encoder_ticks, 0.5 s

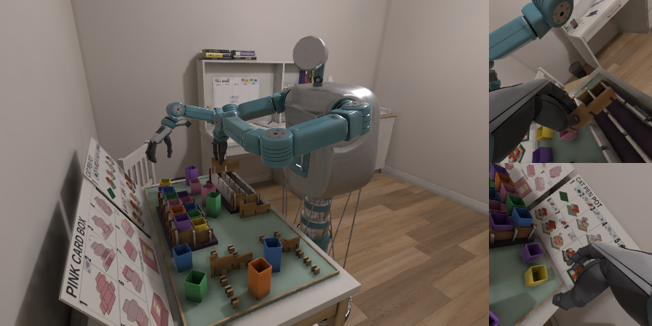R joints 76 19 -43 50 59 -69 -19, 694 -194 161, 0 -1 -100, 83 56 0, 63, tips 15 8 124, 24 85 125, 7 85 125. L joints 86 15 -81 93 81 -59 -4, 454 -77 164, 0 0 -100, -17 99 0, 1, tips 15 -39 124, 24 -55 125, 7 -55 125. Torso joints 297. Base. Camera 651 943 564, -27 -89 -37, -96 28 2
2916,2269,1562,2618,2719,1266,1836,63,15,8,124,24,85,125,7,85,125,3021,2219,1121,3111,2968,1375,2004,1,15,-39,124,24,-55,125,7,-55,125,297,0,0,2048

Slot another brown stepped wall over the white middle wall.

2915,2269,1563,2618,2720,1267,1836,62,15,8,124,24,85,125,7,86,125,3004,2112,1101,3039,2913,1394,2047,0,16,-52,119,23,-50,123,6,-49,123,297,0,0,2048
